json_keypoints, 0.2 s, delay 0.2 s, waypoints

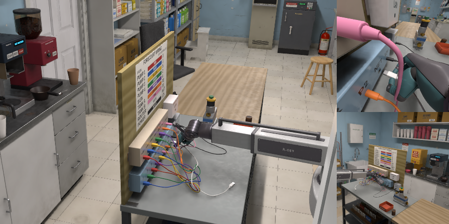R 791 -265 54, 53 -2 -85, -4 -100 0, 0, tips 17 35 105, 19 58 104, 7 32 69, -8 29 63, -17 31 56. Base. Camera 354 1509 1028, 24 -89 -40, -96 -27 2
{"arm": {"points": [726.7, -263.4, 155.1, 791.2, -255.4, 53.7, 790.5, -275.4, 53.7], "thumb": [17.2, 34.9, 105.3], "index": [18.9, 58.1, 103.7], "middle": [6.6, 32.4, 69.4], "ring": [-7.8, 28.8, 63.3], "little": [-17.0, 31.1, 55.8]}, "base": [0.0, 0.0, 0.000]}

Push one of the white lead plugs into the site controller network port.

{"arm": {"points": [737.4, -273.3, 160.6, 795.2, -256.2, 56.4, 795.2, -276.2, 55.0], "thumb": [18.3, 45.1, 98.3], "index": [20.6, 48.5, 98.3], "middle": [6.6, 32.4, 69.2], "ring": [-7.9, 28.2, 62.9], "little": [-16.3, 30.2, 57.2]}, "base": [-0.1, 0.3, 0.000]}
